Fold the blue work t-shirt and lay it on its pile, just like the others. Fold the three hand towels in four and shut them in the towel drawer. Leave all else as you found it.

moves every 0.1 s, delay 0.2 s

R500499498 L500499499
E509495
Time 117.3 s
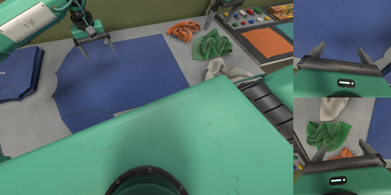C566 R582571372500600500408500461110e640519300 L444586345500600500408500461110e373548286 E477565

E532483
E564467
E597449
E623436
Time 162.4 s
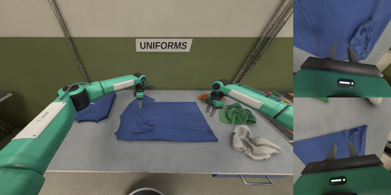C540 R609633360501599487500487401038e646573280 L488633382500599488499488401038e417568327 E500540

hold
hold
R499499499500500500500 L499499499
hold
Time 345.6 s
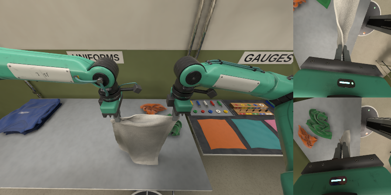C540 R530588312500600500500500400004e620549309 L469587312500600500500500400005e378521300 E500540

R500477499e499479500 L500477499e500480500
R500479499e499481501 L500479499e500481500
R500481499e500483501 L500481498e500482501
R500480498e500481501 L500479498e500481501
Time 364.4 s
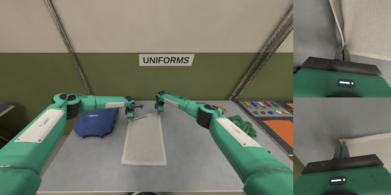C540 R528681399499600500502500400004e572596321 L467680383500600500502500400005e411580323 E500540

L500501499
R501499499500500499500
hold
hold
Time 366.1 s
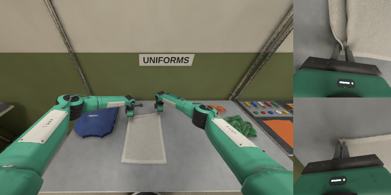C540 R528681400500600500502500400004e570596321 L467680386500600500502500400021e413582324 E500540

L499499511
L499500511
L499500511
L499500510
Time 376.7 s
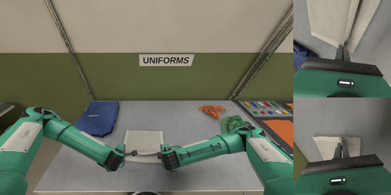C540 R526677312499588547501547412004e615608299 L461678313500588547502547412003e383587310 E500540

hold
R500501494 L500500496
R500503490 L500501493
R500504488 L500502491
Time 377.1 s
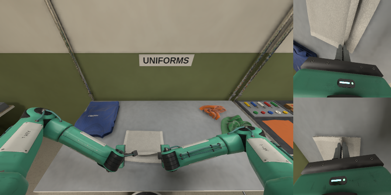C540 R526678312499588547501547412004e616608299 L461679313500588547502547412003e383588309 E500540

R500504489 L500502491
R501503488 L500502491
R501503488e499503500 L500502490
R501503488 L500502490e505503502
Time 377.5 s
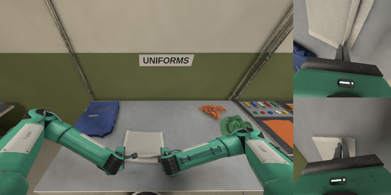C540 R526680307499589547501547412004e615611297 L461680310500588547502547412003e383590309 E500540

R500502489 L500502491e507499505
R500501492 L500501495e505499503
hold
hold
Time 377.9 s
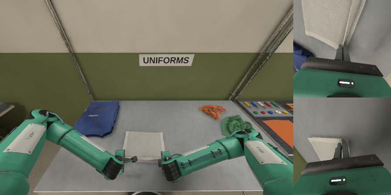C540 R526681302499589547501547411004e614612297 L462681306500588547502547412003e385591310 E500540

hold
R501498495498500500513 L499498495498500501514
R501496491496500500518 L499497490495500501520
R501497488493500500500 L500497487492499500500
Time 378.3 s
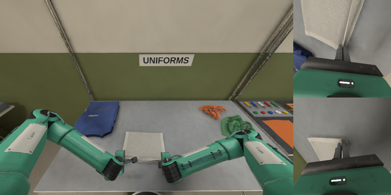C540 R526681301499589545501545411014e615612297 L461681305499589546501546411008e385591310 E500540

R500498486490500499504 L501498485490499500503
R500498486489500499500 L501498486489500500500
R500497488489499500500 L501497488489500500500
R500495492491498500500 L501495492491498499500
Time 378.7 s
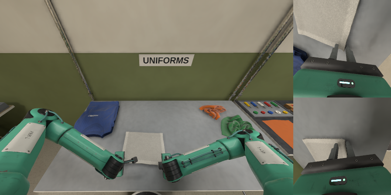C540 R526680296500594533502533406026e615611297 L461680300499594533502533406026e384589310 E500540

R500493497494497499504 L501493497494497499504
R500491499496497499500 L502491499496497499500
R500489500496497499500 L502489499496497499500e500489503
R501486501495497499500 L503487499495497499500
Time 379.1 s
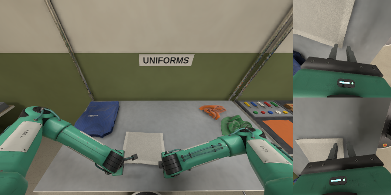C540 R527677294500597523506523403030e616608298 L462677298499597523505523403030e382585310 E500540

R501484502495497500504 L504484500495496499504
R500481503496497500500e502483508 L504482500496496500500
R500481502496497499500 L504482499496497500500
R500488502 L503488499
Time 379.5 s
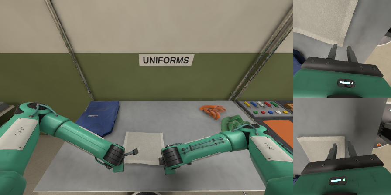C540 R527671295499599517510517402034e617602301 L463671298499599516511516402034e382580311 E500540

R500496501499499500500 L501496499
hold
hold
hold
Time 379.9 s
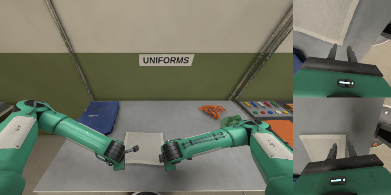C540 R527668296500599514512514402034e617600302 L464668298499599514512514402034e382578311 E500540

L500499499
R500500499
L500499500
R500500499 L500499500
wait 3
R500499501500493499500 L507496510499493500500
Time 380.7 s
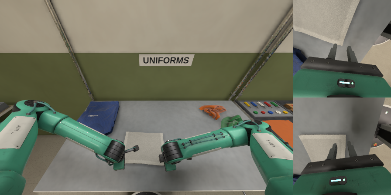C540 R527668296500599514512514402034e617600302 L464668298499599514512514402034e382578311 E500540

R500498502499486499500 L513492521498486499500
R501497503499483499500 L517491525497483499500
R501497503499483499500 L518493524497483499500e514497509
R501498502499483499500 L518494523498483500500
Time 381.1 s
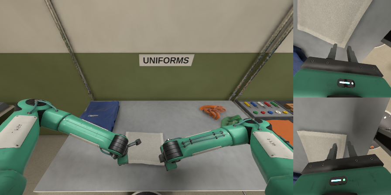C540 R527668297499599513529513405034e618597303 L469665306498599511529511405034e385578313 E500540

R501498502500484499500 L518494523498483500500
R500498501500484499500 L520495522498483499500
R500499502499483498500 L521496521498483499500
R500499502499483498500 L521497520498483499500
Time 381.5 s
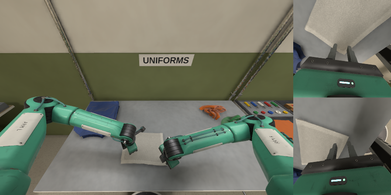C540 R527667298497599512551512415034e618593305 L477663316496600506552507415034e392578317 E500540

R501499502499483499500 L521498519498483499503
R501499502499483499500 L521499518498483499500
R500499502499484499500 L522499517498484500500e522504508
R500499502500484499500 L523500517498484500500e526502509
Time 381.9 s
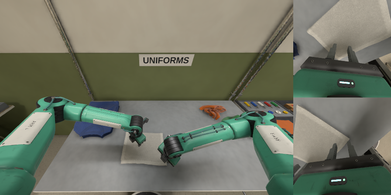C540 R528667300497600509572509431034e618589306 L486663325497600501572503431037e400581320 E500540

R500500502501483499503e498489505 L524500517499483501500e526505508
R500501502501483499500 L525502515500483501500
R500502502501483499500 L526503514500483501500
R500502502501483499500 L527505514499483502500
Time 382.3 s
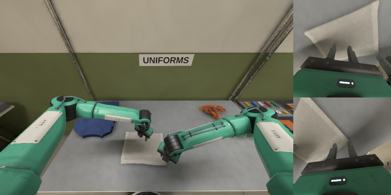C540 R528667301496600509587508451037e617585308 L497663332495600498587503451037e411583323 E500540

R499503501501483500500 L528506514499483502500
R500504501501483500500 L528507514500483501500
R500504502501483499500 L528508513500483501500
R500504502501483499500 L530509512500483501500
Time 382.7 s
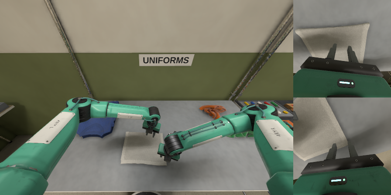C540 R528669302494599509597508475037e616582309 L509666339494600495597505475037e424587325 E500540

R499505502501484499500 L531509512500484501500
R500506502501484499500 L531511511500484501500
R500505502501484499500 L529511509500484501500
R500502501501490499500 L518506505500490501500
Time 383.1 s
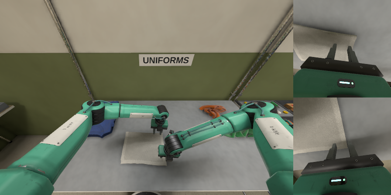C540 R528672303493599509600507500037e615580311 L522670344493599492600507500037e439592324 E500540

R499500499500497500500
hold
R498499499500500500500 L498499499
hold
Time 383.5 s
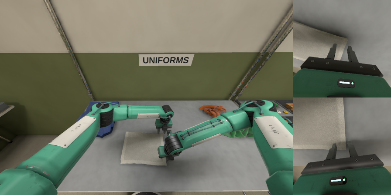C540 R528672303493599509599506509037e614579311 L527672345493599491599508509037e445593323 E500540

hold
R500506499500501500500 L500505499
R499512498499501501500 L500511499500501500503
R498514498499501501500 L500514499501502500500
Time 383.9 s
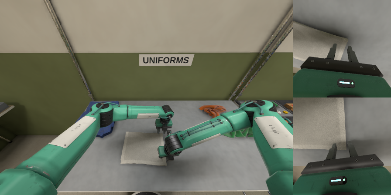C540 R528673304493599509599506508037e614580311 L527673346493599491599508508037e446594323 E500540

R499514499499502501500 L500514499501502501500
R499514498 L501514498501502501500
R499513498 L501513498
R499507498500501500500 L500507499
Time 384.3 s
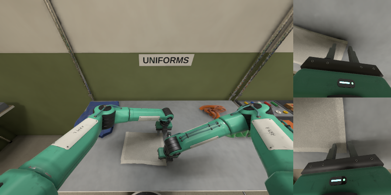C540 R528680303492599507599508506037e614584310 L528680345492599492599509506040e448597322 E500540

R499502499 L499502499
hold
hold
R499499499
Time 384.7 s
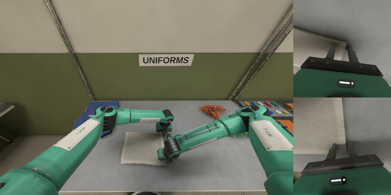C540 R527682303492599507600508505037e613586310 L528682345492599493599509505040e449598321 E500540

hold
hold
R498498499
hold
R499499499 L498500500
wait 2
R499500499
R499501499 L498501500
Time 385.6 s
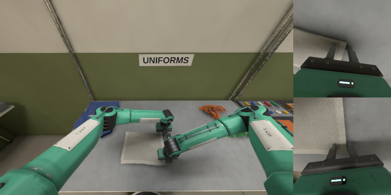C540 R527682303492599507600508505037e613586310 L528682345492599493599509505040e449598321 E500540

R499502500 L498502499
hold
R499501499
R499502499
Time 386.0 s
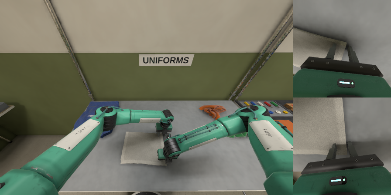C540 R527683303492599507600508505037e613586310 L528682345492599493599509505040e449598321 E500540

L498502500
hold
R499500500500500500500
R499501499 L498501499
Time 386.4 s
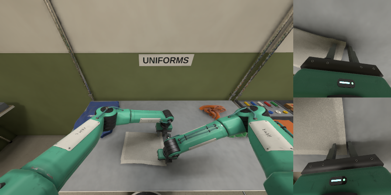C540 R527683303491599507600508505037e613586310 L528683345492599492599509505040e449598321 E500540

R499501499500500500497 L498501499500500500495
R498501500 L497501500
R497501500500500500495 L497501499500501500496
R497501499 L496501499
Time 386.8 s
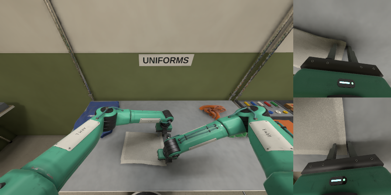C540 R527683303491599507599509505034e613587310 L528683345491599492599509505035e449598321 E500540

R498501499500500499495 L497501500500500499496
R497501500 L496502500
R497502500500500499495 L496502499501500500494
R496502499 L496502499
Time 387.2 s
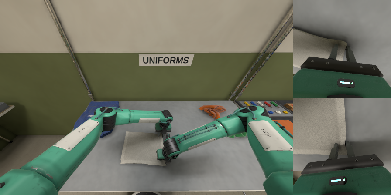C540 R526683303491599507599509506026e612587311 L527683346492599492600508505027e448598322 E500540

R497501499500500500496 L496502499500500500494
R496501499
R497502499500500500495 L495502499500500500493
R496501499 L495502499
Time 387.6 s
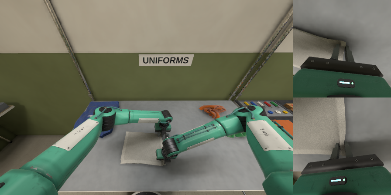C540 R525683303491599507599509506018e611587311 L526683345492599493599509505020e447598322 E500540

R497502499500500499495 L494502500500500500494
R496502499
R497501500500500500495 L495502500500500500494
R498501500500500500495 L495502500500500501494
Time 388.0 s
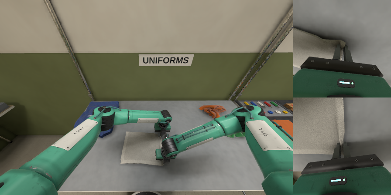C540 R524683303491599507600508506009e610587312 L525683345492599493600508505012e446598322 E500540

R499502499 L496503500500500501495
L497503500500500500495
L497502500500500500495
hold
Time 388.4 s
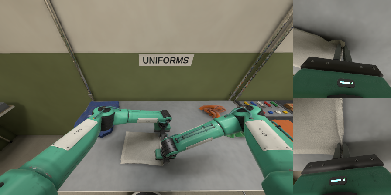C540 R524683304491599507599508506006e610587312 L525683345492599492600508505010e445598322 E500540

hold
hold
R497495499500500498500 L495496500501499499500
R496489500500500497500 L493491501501499498500
R495486500500500496500 L492487501501500497500
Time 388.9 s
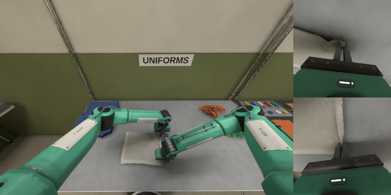C540 R523682303492599507600508505005e609587313 L525682345493599493600507505009e444598322 E500540

R495485498500500496500 L494485500501500497500
R496484498500500496500 L496484499500500496500
R497485498500500496500 L496486499500500497500
R498491499 L497491499500500498500
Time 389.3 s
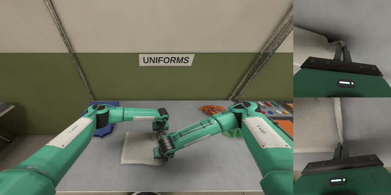C540 R522676303498600507600502505005e606584315 L523676345498600493600503505008e438595323 E500540

R499497499
hold
hold
R494491499501501499500 L494491499
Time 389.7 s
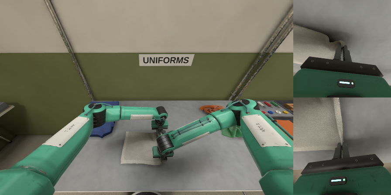C540 R522674303500600507600500506005e605582316 L522674345500600493600501505008e436594323 E500540

R488482499 L488482500501500499500
R484479499500501498500 L484479501500500498500
R483481499 L483481500500501498500
R484484500500501498500 L484483500500501498500
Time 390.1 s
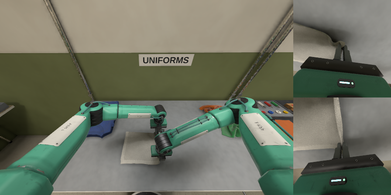C540 R518668303501600508600499504005e601580318 L518668346501600493600499505008e430591324 E500540

R484485500 L484484500
R483487500500501498500 L483487500500501498500
R482489499500501498500 L482489500500501497500
R480490500500501497500 L480490500500500497500
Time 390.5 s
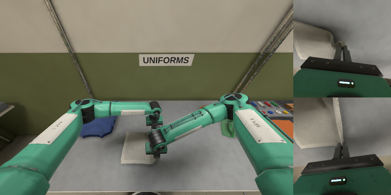C540 R511662304504600508600496503005e593577322 L511662346504600494600497504008e421588324 E500540

R480491500500501497500 L480490501500500497500
R479491500500501497500 L479492501500501497500
R478492501500501497500 L479493501500501497500
R477494501500501497500 L478494502501500497500
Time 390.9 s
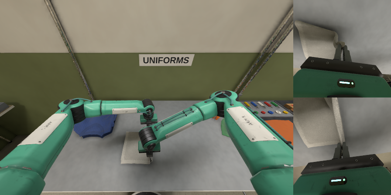C540 R503658304508599507600492502005e583576325 L503658346508599493600492503008e411586322 E500540

R479496501500500497500 L478495502501500497500
R487497500500500498500 L486497500
hold
hold
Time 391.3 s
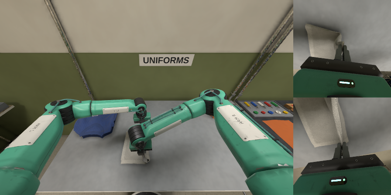C540 R495656305512599507599488501005e573576327 L495656347513599494599488503005e402585319 E500540

L502500500500501500490
hold
L500499499500500500500
hold
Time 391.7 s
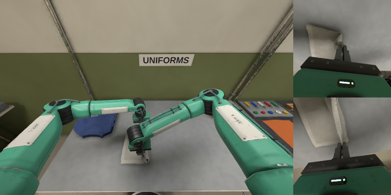C540 R495656305512599507599488501005e573576327 L495657347512599494599488502005e402586319 E500540

hold
R493504499500501498500 L494503500500500499500
R486509500500501496500 L486508500500501497500
R483510500500501496500 L482510500501501495500
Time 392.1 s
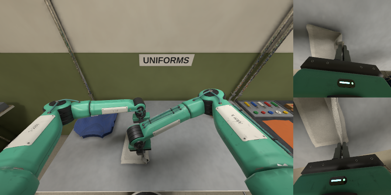C540 R493657305513599507599487501005e570577327 L494657347513599493599487502005e400586319 E500540

R483510500501501496500 L482510501501501495500
R484511500501501496500 L484510501500501496500
R485511500500501496500e474506498 L485510501500501496500
R485510500500502496500 L485510500501501496500
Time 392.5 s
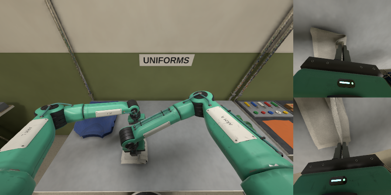C540 R487662306519598508598481499005e560580327 L487662348519598493598481501005e393589314 E500540

R485510500500502496500 L484510500501501496500
R485511500500501497500 L484511500500501497500
R486511500501500497500 L485511500500500497500
R486511500501501497500 L486511501501500496500
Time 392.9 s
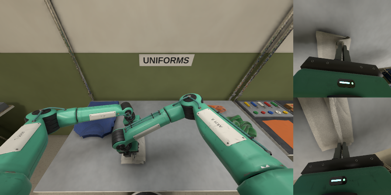C540 R480667307525597507597475497005e550583325 L479667348525597493597475499004e386591310 E500540

R485511500500501497500 L486511500501500496500
R486512500500501497500 L485512500500501497500
R486512500501500496500 L486512500500501497500
R486512499501500496500 L486512500501500496500
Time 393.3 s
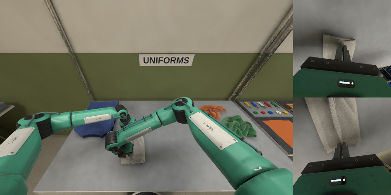C540 R473673307530595507595470496005e541587323 L473672349530595494595470499004e381594305 E500540

R487511499500501497500 L487511500501500496500
R492506499 L491507500
hold
hold
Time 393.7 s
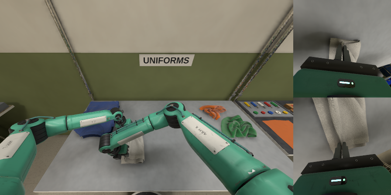C540 R468677308535594507594466495005e533591320 L468677349535594494594465498005e377596301 E500540

hold
R501499499
R501498499 L502498499
R507493499500500501500 L509493499500500502500e507494509
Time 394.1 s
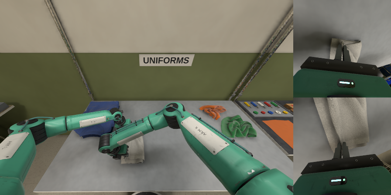C540 R468677308534594507594466495005e533591320 L467677349535594494594465498005e377596301 E500540

R513488499500499503500 L516487499500500505500e513492514
R518485499500499505500 L521484498500500506500e517493516
R519485499500499505500 L521483498500500505500
R518486499500499504500 L521484498500500505500
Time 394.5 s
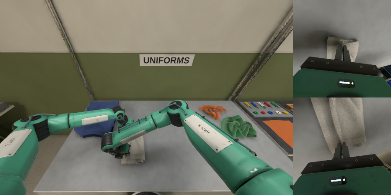C540 R472673308530595508595470496005e540588322 L473672349530595494595470499004e381593305 E500540

R517486498499499504500 L521485498500500505500
R518486498499499504500e526487507 L521486497500499505500
R520486498500499504500 L522486497500499504500
R521485498500499504500 L523486497499499504500
